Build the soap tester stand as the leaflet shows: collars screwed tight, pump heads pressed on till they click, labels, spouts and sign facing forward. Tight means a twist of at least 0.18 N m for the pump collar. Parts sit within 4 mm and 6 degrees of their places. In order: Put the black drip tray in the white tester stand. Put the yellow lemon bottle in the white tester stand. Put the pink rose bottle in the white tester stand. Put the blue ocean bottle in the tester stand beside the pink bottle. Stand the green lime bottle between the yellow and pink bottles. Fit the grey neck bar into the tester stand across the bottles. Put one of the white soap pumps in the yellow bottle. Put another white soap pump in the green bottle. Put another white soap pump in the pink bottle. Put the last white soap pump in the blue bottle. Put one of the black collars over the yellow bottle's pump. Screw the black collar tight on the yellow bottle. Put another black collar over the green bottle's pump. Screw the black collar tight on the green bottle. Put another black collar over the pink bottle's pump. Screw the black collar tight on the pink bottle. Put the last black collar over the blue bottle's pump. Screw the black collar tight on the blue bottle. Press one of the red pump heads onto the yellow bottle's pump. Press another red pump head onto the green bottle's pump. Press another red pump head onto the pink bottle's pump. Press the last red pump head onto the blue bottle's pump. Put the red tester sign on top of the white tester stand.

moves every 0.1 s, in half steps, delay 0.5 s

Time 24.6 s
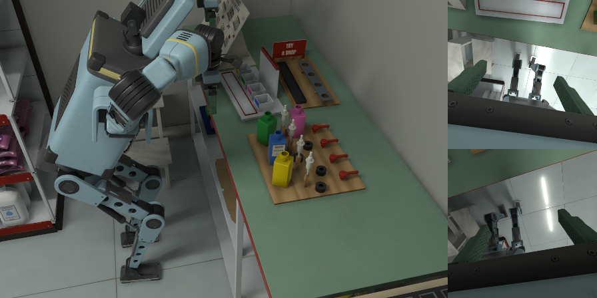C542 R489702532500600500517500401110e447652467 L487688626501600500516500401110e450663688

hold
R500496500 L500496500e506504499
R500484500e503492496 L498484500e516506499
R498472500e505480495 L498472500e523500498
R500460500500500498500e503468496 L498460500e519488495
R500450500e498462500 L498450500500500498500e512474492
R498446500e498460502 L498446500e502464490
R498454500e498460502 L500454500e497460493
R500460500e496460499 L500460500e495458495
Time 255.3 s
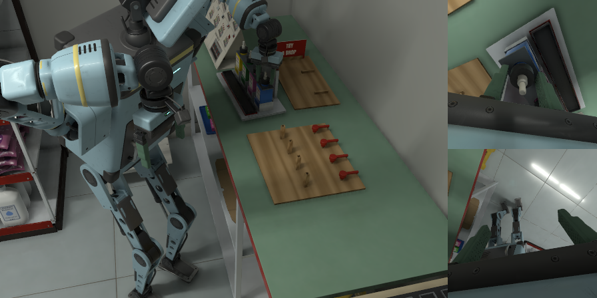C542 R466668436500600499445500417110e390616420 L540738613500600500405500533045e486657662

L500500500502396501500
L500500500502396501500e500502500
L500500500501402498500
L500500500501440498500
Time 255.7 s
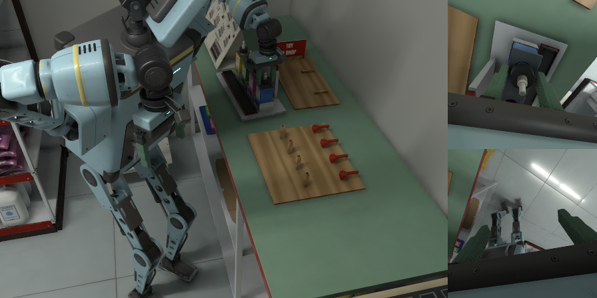C542 R466667436500600499445500417110e390616420 L540738613500600500411500455045e486657662

L500500500500480500500
hold
hold
L500500500500500500460
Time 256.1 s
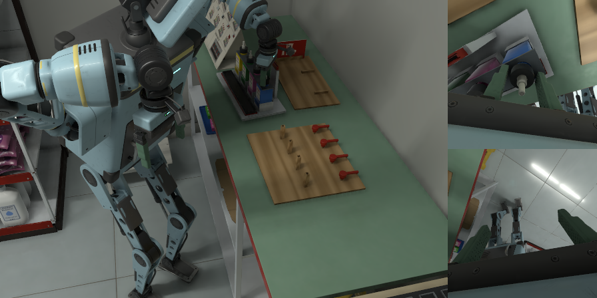C542 R466668436500600499445500417110e390616420 L540738613500600500469500405045e486657662

L500500500500500500460
L500500500500500500463
hold
L500500500500508500500
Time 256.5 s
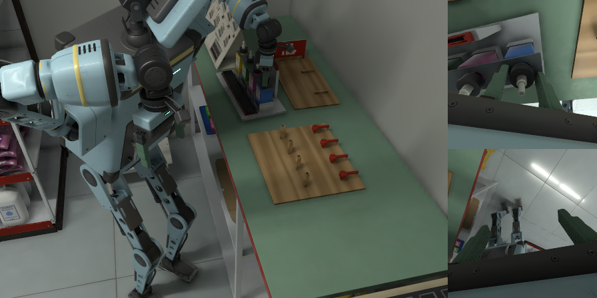C542 R466667436500600499445500417110e390616420 L540738613500600500486500401045e486656662

L500500500500546500500
L500500500500588500500e499504502
L500500500500606500500
L501500498499608502500
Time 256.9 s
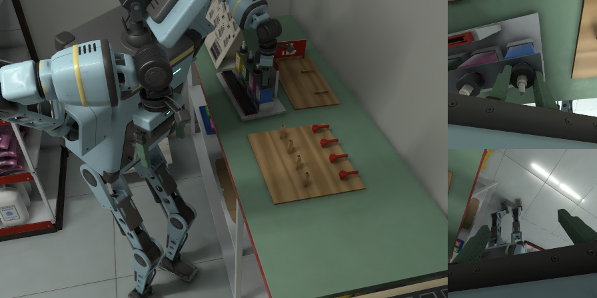C542 R466667436500600499445500417110e390616420 L540738613500600500487500401035e486656662

L501500498499610502500e502504501
L500500500497606501500
L498500499498594499500
L498500499500580500500e499502502
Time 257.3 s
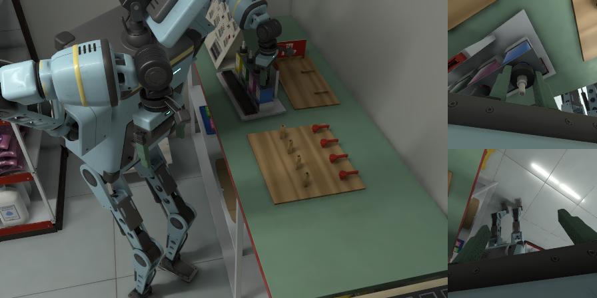C542 R466667436500600499445500417110e390616420 L540738613500600500445500416035e486656662

L500500500499576502500
L500500500499574502500
L498500499499572502500
L500500500499574502500e499506502
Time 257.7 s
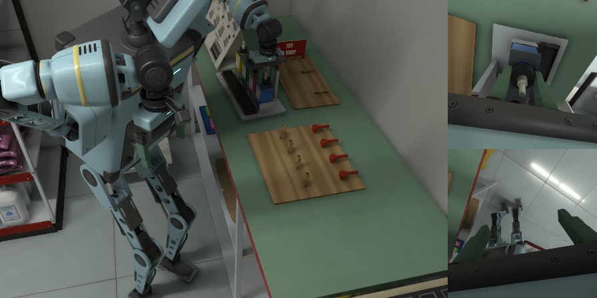C542 R466667436500600499445500417110e391616420 L540738613500600500402500482035e486657662

L500500500500576500500
L500500500498576499500
L500500500499576502500
L500500500499570502500
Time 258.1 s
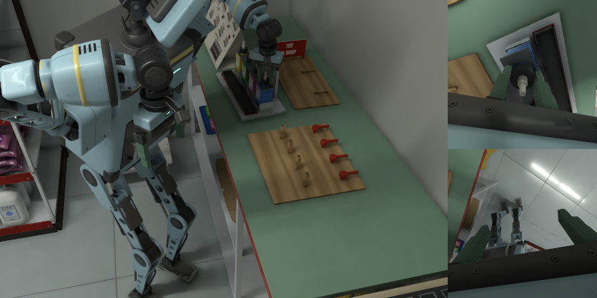C542 R466667436500600499445500417110e390616420 L540738613500600500407500537035e486657662

L501500498500544500500e499506502
L500500500500518500500
hold
hold
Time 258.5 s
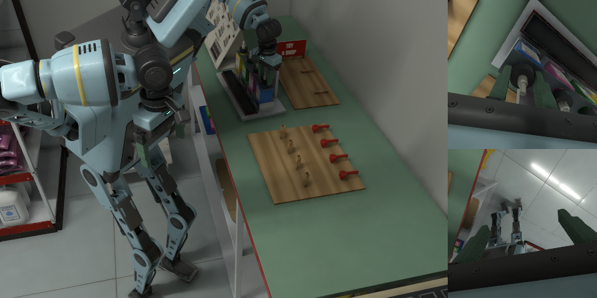C542 R466667436500600499445500417110e390616420 L540738613500600500441500581035e486657662

L501500498500504500510
hold
hold
hold
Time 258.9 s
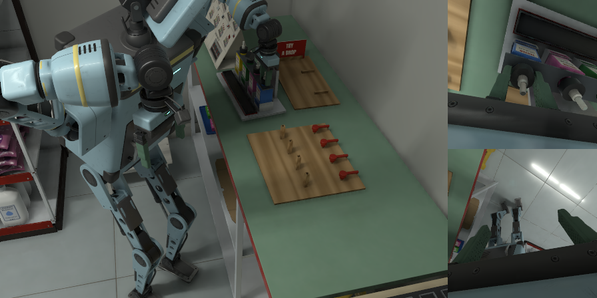C542 R466667436500600499445500417110e390616420 L540738613500600500463500593035e486658662

L499498502
L500484500
L501466498
L504444495
L513434490
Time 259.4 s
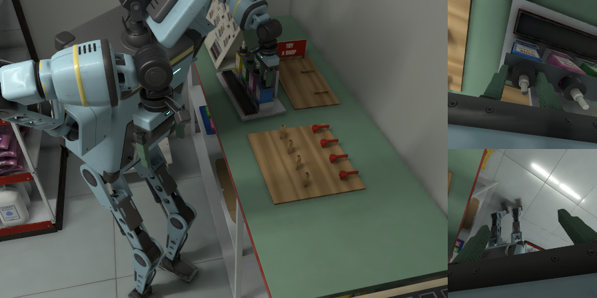C542 R466667436500600499445500417110e390616420 L540738613500600500465500594045e486658662

L530450474500502500500
L549476455499504502500
L570494440499506502500e600546478
L584504428499508502500
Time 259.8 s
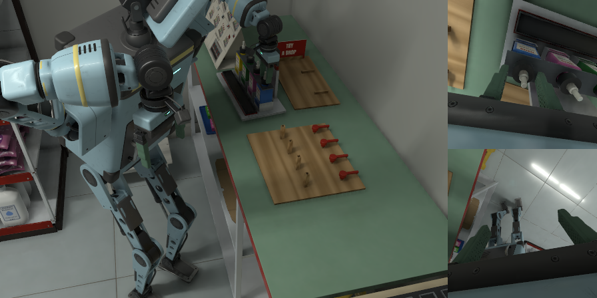C542 R466667436500600499445500417110e390616420 L540733613500600500465500594045e485657662

L589526422499508502500
L587550421499508502500
L589576422499508502500
L587596426498508499500
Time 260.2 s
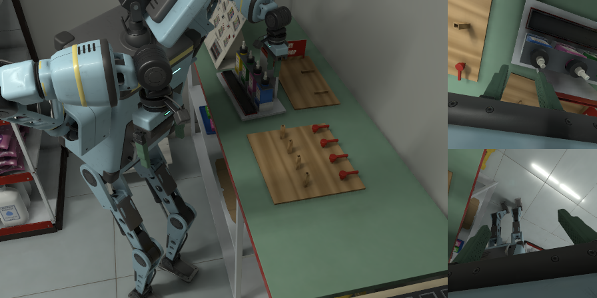C542 R466667436500600499445500417110e390616420 L548724606499600500467500594045e492658661

L580604431498508499500
L568598439500506500500
L548574457501504498500
L530548475e520520467
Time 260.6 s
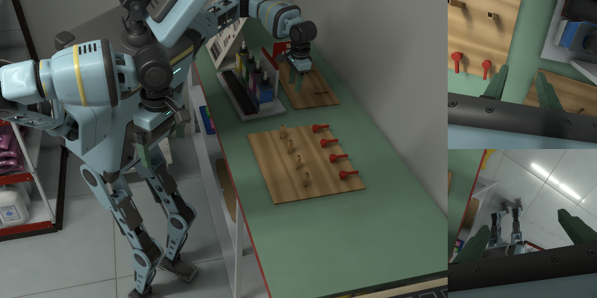C542 R466667436500600499445500417110e390616420 L568731589497600499473501596045e517672651

L515524491499502497500
hold
hold
hold
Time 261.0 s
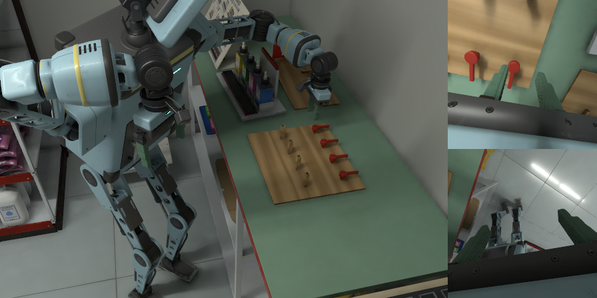C542 R466667436500600499445500417110e390616420 L584752574495600498477501597045e534689634

L499506502501500498496
L498516504
L498530504
L500538500
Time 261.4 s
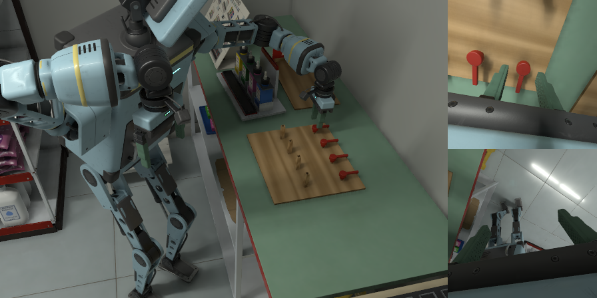C542 R466667436500600499445500417110e390616420 L586757572496600498479502598045e536692630

L500532500
L500520500
L500510500
L500504500
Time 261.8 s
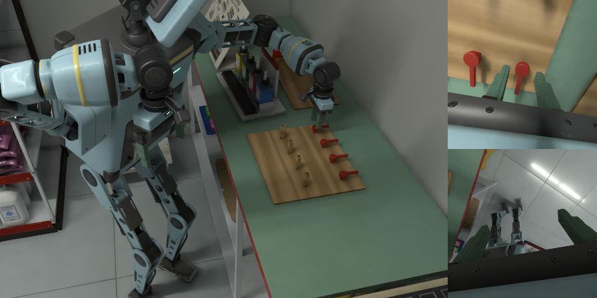C542 R466667436500600499445500417110e390616420 L586759572497600498478501598041e536692630

hold
hold
L500500500500500500460
hold
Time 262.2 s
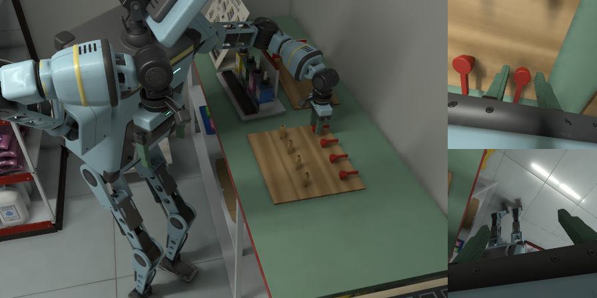C542 R466667436500600499445500417110e390616420 L586765572497600498478501598041e536694629

hold
hold
L500498500
L500490500
L499476502
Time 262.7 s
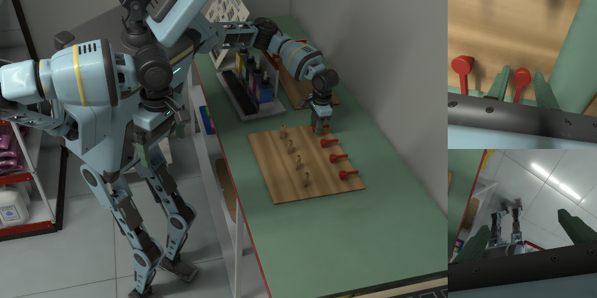C542 R466667436500600499445500417110e390616420 L586765572497600498479501598031e536694629

L494456510500492500500
L486438523502478501500
L470426546502458501500
L455420568502438501500
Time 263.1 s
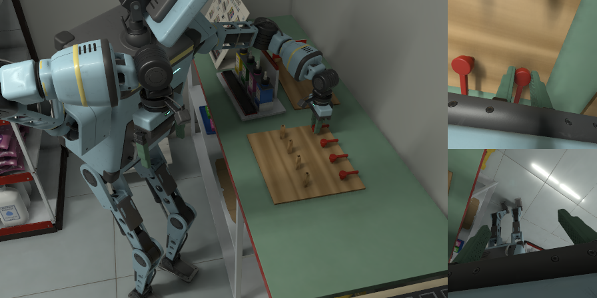C542 R466667436500600499445500417110e390616420 L586765572497600498479501598024e536694629

L443418587502420501500
L436418597502410501500
L434418603502406501500
L434418603502406501500e392420562
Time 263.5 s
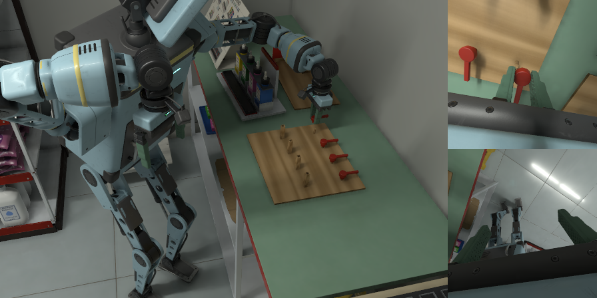C542 R466667436500600499445500417110e390616420 L584754576497600498467501594024e534690633

L434428603502406501500e386432550
L434440603502406501500e382440540
L434460603500406500500e383444525
L434480603500406500500e385450515
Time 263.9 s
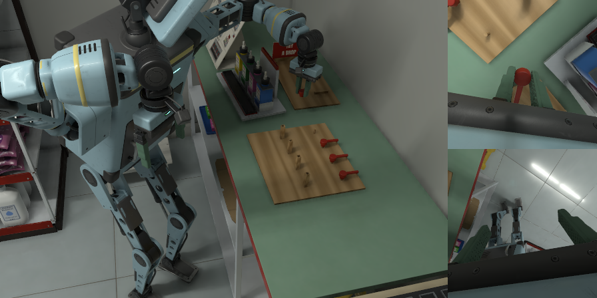C542 R466667436500600499445500417110e390616420 L572736595499600498419500558024e520675649

L434492603500406500500e391458507
L434496603500406500500e397464499
L434500603500408500500e404470493
L432500602501408498500e412476488
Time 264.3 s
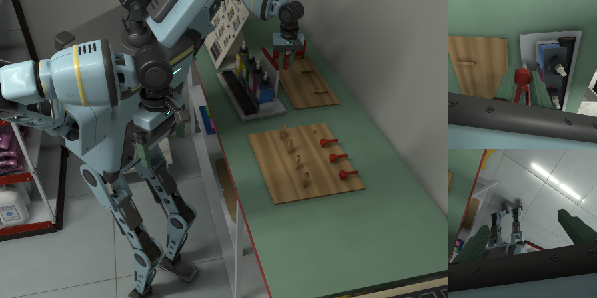C542 R466667436500600499445500417110e390616420 L557722618501600499400501491024e496659660

L434498603501406498500e420480484
L436500597500412500500
L453500572500434500500
L471500544500458500500
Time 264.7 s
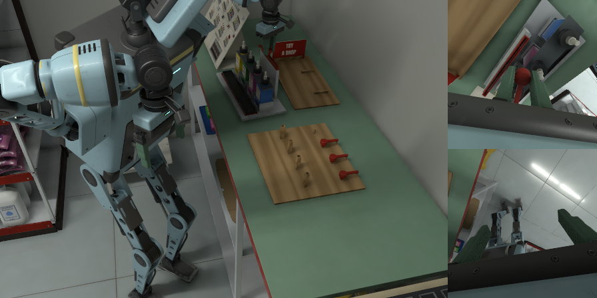C542 R466668436500600500445500417110e390616420 L543720641502600499431500427024e471650662

L480500533500470500500e475520503
L481500531500472500500e465576518
L481502531500474500500e462618523
L481502529500474500500e473626517
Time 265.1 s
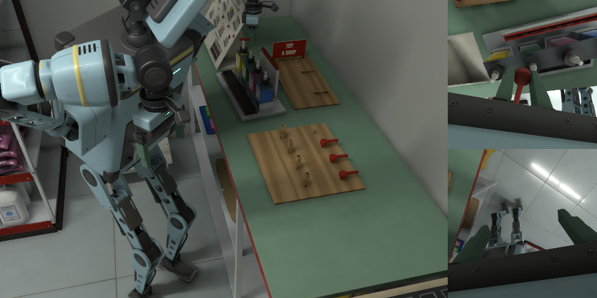C542 R466667436500600499445500417110e390616420 L529720662503600500492500400024e454645659

L484502524500476500500e487610510
L490502513499486502500e496562505
Le504520502
hold
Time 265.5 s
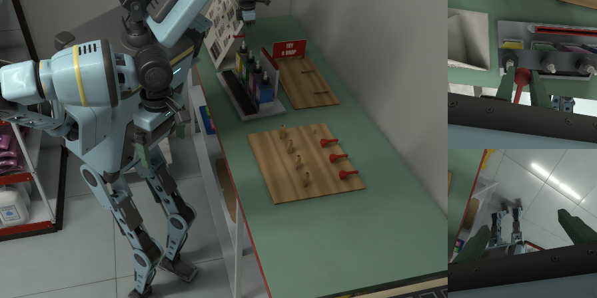C542 R466667436500600500445500417110e390616420 L524720670504600500516500401024e447652659

hold
L502502501503502499500
L503510503503504499500
L502518501
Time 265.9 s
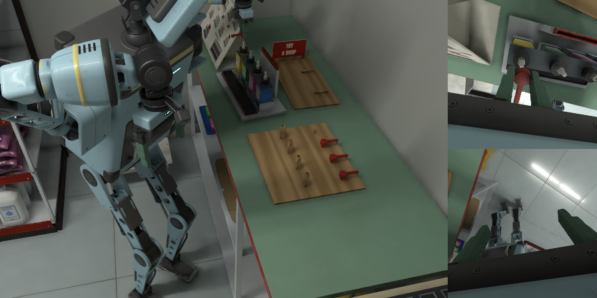C542 R466667436500600499445500417110e390616420 L521720674504600500530499405024e443674662

L503522499e502520501
L500518500e500526500
L500512500e498520499
hold
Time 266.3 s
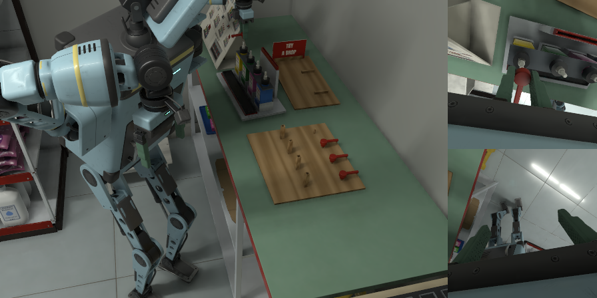C542 R466667436500600499445500417110e390616420 L522721674504600501529500404024e443674662

L500508500
hold
hold
L499498502
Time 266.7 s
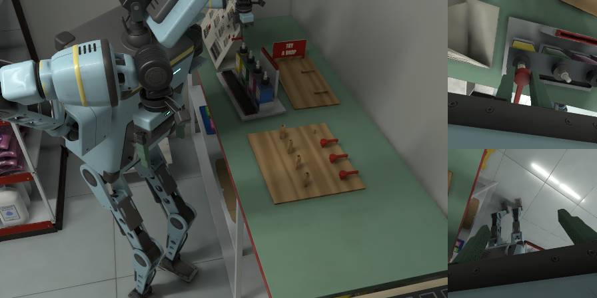C542 R466667436500600499445500417110e390616420 L522724675504600501528500404024e443678662

L500490500500500500500
L500488500
hold
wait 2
L500506500
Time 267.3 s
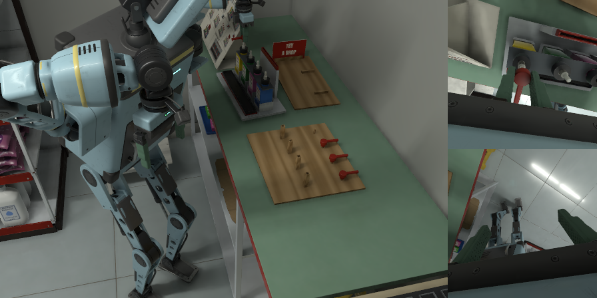C542 R466667436500600499445500417110e390616420 L522724675504600502528500404024e444678662

L499510502
L499512502
L500512500500498500500e500514500
hold
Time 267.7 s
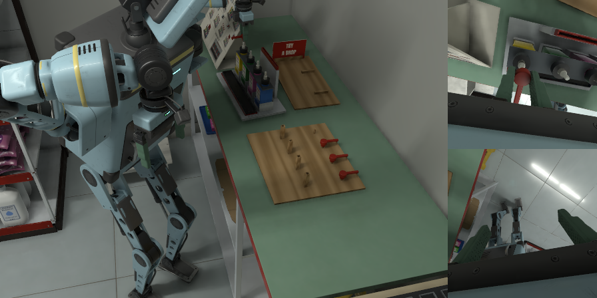C542 R466667436500600499445500417110e390616420 L522723675504600502528501404024e443678662

hold
hold
L500508500
L500514500e498520499
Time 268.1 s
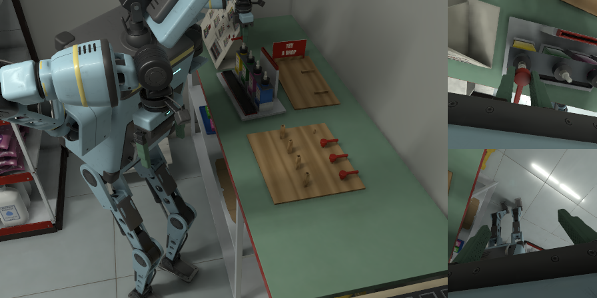C542 R466667436500600499445500417110e390616420 L522725675504600502529501404024e443678662

L501516498e503530499
L501518498e505534498
L501520498e503534497
L503522499e503534497
L501516498e503524497
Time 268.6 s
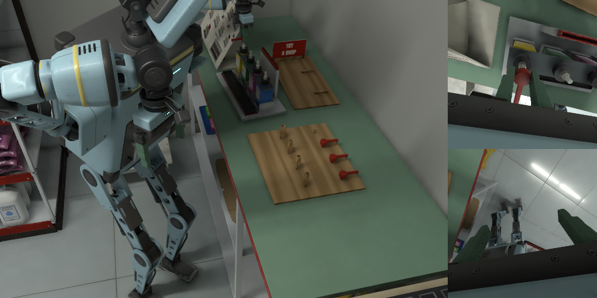C542 R466667436500600499445500417110e390616420 L522725675504600502529501404024e443680662

hold
L500510500
L500502500e499486502
L500498500e497474503
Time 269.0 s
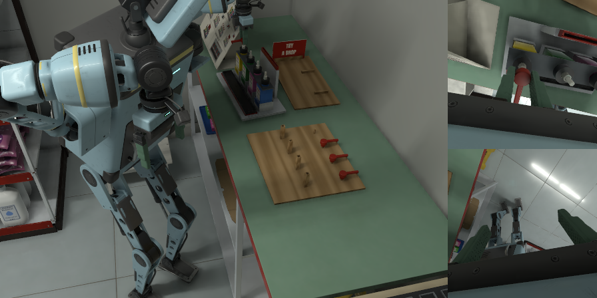C542 R466668436500600499445500417110e390616420 L522727675504600502529501404024e444686661

L500492500e495474502
hold
hold
hold
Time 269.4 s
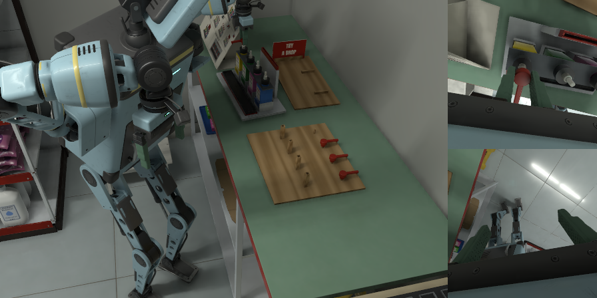C542 R466668436500600499445500417110e390616420 L522727675504600503529501404024e444688661

L502504501
L500508500
L500506500
hold
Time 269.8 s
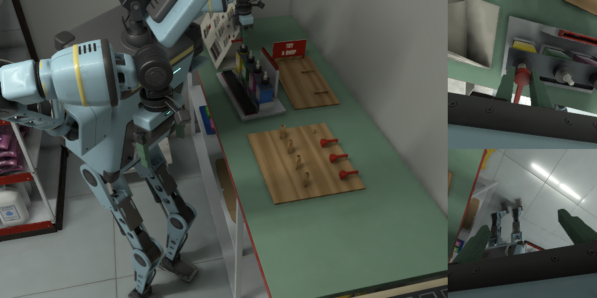C542 R466667436500600499445500417110e390616420 L522726675504600502529501404024e444684662

hold
L500502500500500500517
hold
hold
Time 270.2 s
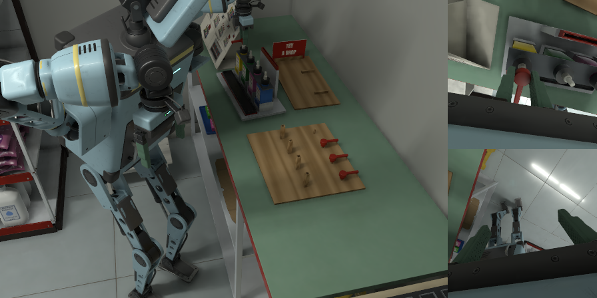C542 R466667436500600499445500417110e390616420 L522727675504600502529501404024e444684662

hold
L501498498
L501482498500502500500
L504468495500506500500
L514466477499518502500
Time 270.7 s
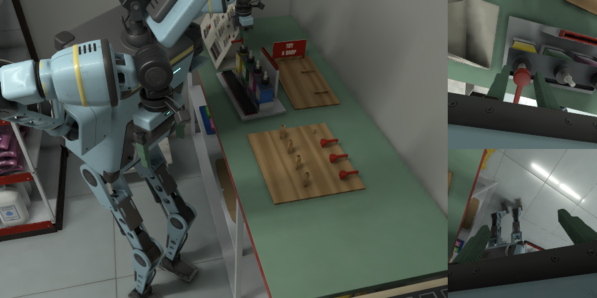C542 R466667436500600499445500417110e390616420 L522727675504600502529501404041e444684662

L525472454499532502500e527494509
L542484431501552503500e543500511
L554496412501568503500e553490513
L559500399501576503500e561466514
L559502394499578502500
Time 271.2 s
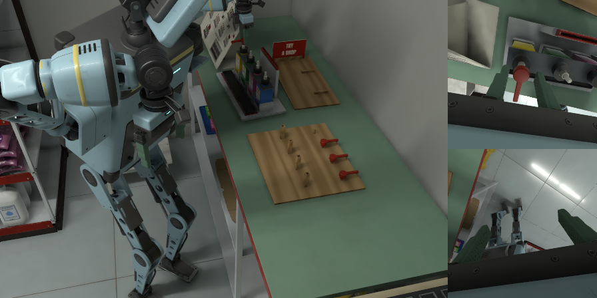C542 R466667436500600499445500417110e390616420 L522724674504600502527501404041e444683662

L559508393499580502500
L561516393499580502500
L562524396499578502500e601500496
L561532395499578502500e609504487
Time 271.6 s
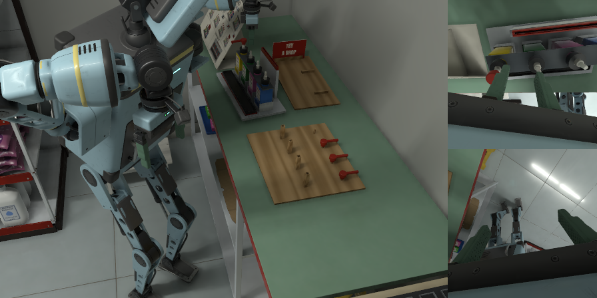C542 R466668436500600499445500417110e391616420 L530720660503600501490502401041e453681664

L561538395497580501500e607502481
L561544395497580501500e612500470
L561548395498578499500
L561550395498578499500
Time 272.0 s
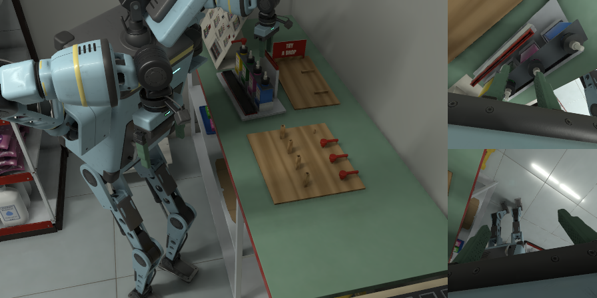C542 R466667436500600499445500417110e390616420 L543722636501600501435501424041e472676666

L561546395497580501500
L560548397497578501500
L562548396498578499500
L562548396498580499500e592510413
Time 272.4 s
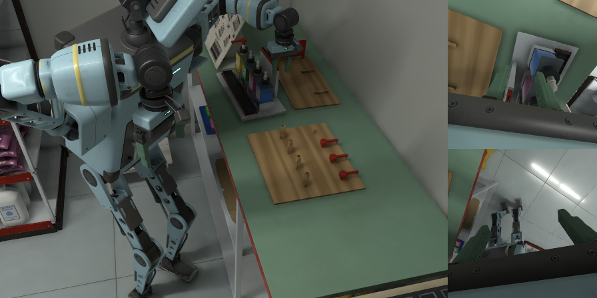C542 R466667436500600499445500417110e390616420 L557730613500600500403500476041e496676662

L563546394496580500500
L562540396496578500500
L554536406496572498500
L550526417496562498500
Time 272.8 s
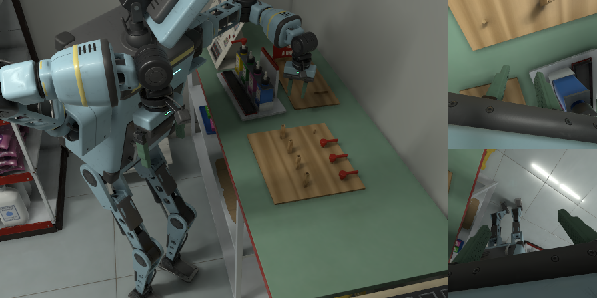C542 R466667436500600499445500417110e390616420 L570741589498600499407499536041e521677648

L537516442498546499500
L523508466498528499500
L512504487
L503502497499502497500
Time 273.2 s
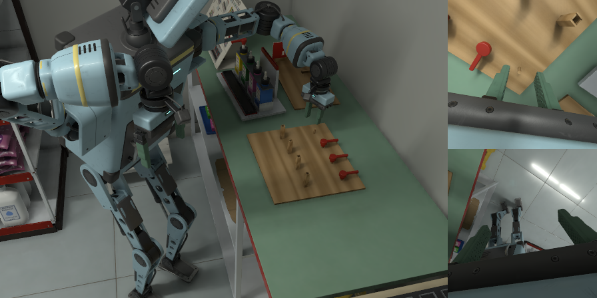C542 R466667436500600499445500417110e390616420 L583751565496600499444499583041e540680627

hold
hold
L499508502
L498518504
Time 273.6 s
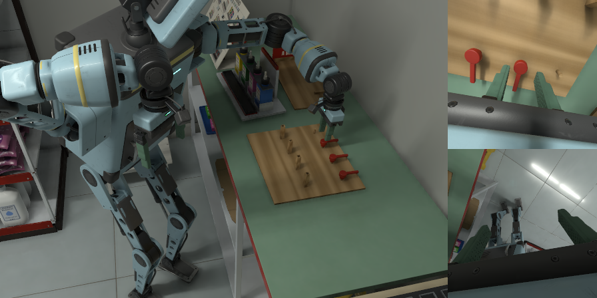C542 R466667436500600499445500417110e390616420 L590755551496600499477500597041e547683613

L498532504
L500540500e501508492
L500534500
L500522500
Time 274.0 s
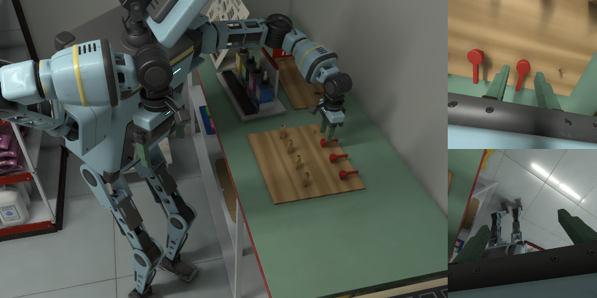C542 R466667436500600499445500417110e390616420 L591756551497600498478501598041e547683612

L499512502
hold
hold
hold
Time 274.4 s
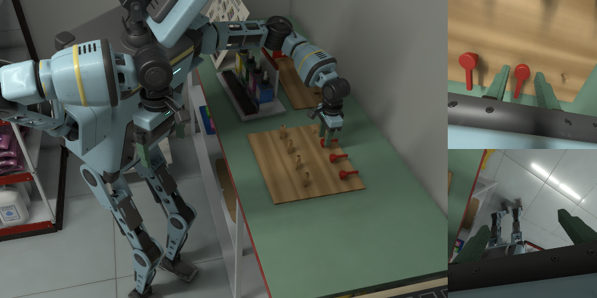C542 R466667436500600499445500417110e390616420 L590762551497600498478501598041e547685611

L500500500500500500460
hold
hold
hold
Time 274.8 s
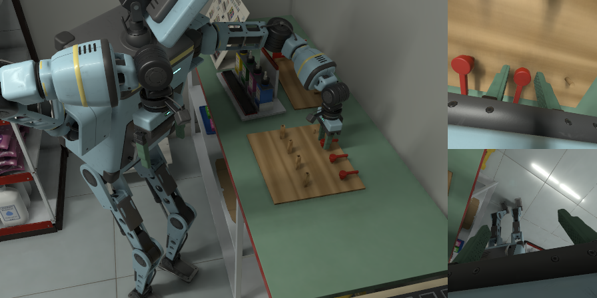C542 R466667436500600499445500417110e390616420 L591765551497600498478501598041e547686611

hold
hold
L500494500
L500482500
L495462507500492500500
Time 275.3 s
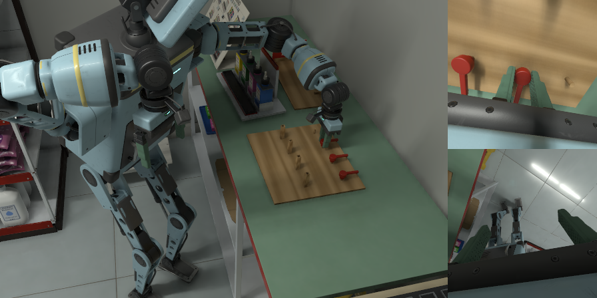C542 R466667436500600499445500417110e390616420 L591765551497600498478501598024e547686611

L487438521500480500500
L473422545502460501500
L455416572502436501500
L440414592503416499500
L432412606504404502500
L430412612504398502500
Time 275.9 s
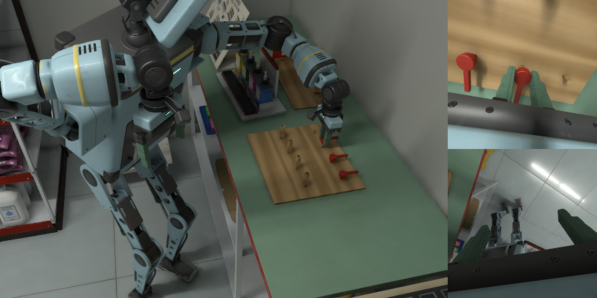C542 R466667436500600499445500417110e390616420 L590761552497600498476501597024e547685613

L430414612504398502500
L428424611504398502500
L428440611502398501500e395506571
L430462612502396501500e391516561
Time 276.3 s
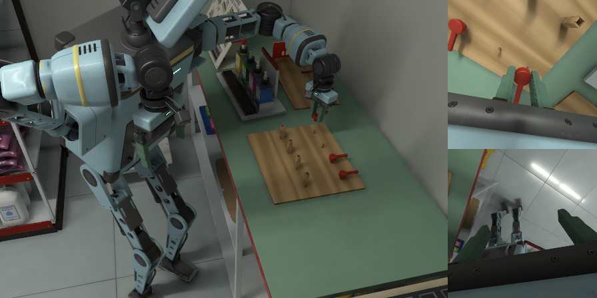C542 R466667436500600500445500417110e390616420 L581743567499600498436501577024e537678631

L430484612502396501500e384520551
L430496612502398501500e379516541
L429502614500398500500e367500534
L430498612501398498500e368488521
